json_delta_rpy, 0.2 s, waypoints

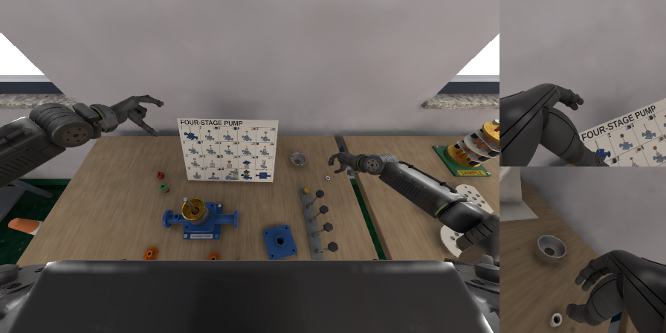R 518 -374 912, 2 12 -99, 97 24 5, 27, tips 13 19 104, 20 59 105, 5 59 105, -8 34 55, -17 33 50. L 516 279 1193, 29 -50 -81, -94 0 -34, 81, tips 13 10 103, 20 -88 104, 5 -89 105, -8 -34 55, -18 -33 50. Base. Head 0 57. Camera 123 0 1537, 54 0 -84, 0 -100 0

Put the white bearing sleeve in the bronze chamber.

{"right": {"position": {"x": -0.5, "y": -13.1, "z": -36.8}, "rotation": {"roll": -4.0, "pitch": 2.1, "yaw": 0.9}, "thumb": {"thumb_x": -0.2, "thumb_y": -0.4, "thumb_z": -0.1}, "index": {"index_x": 0.0, "index_y": 0.2, "index_z": 0.0}, "middle": {"middle_x": 0.0, "middle_y": -0.7, "middle_z": 0.1}, "ring": {"ring_x": -0.1, "ring_y": 0.1, "ring_z": 0.2}, "little": {"little_x": -0.6, "little_y": 0.0, "little_z": 0.1}}, "left": {"position": {"x": 0.0, "y": 0.0, "z": -0.1}, "thumb": {"thumb_x": 0.0, "thumb_y": 0.1, "thumb_z": 0.0}, "index": {"index_x": -0.1, "index_y": -0.9, "index_z": 0.3}, "middle": {"middle_x": 0.0, "middle_y": -0.5, "middle_z": 0.0}, "little": {"little_x": 0.4, "little_y": 0.0, "little_z": -0.7}}, "base": {"forward": 0.1, "left": -0.1, "turn_left": 0.0}}
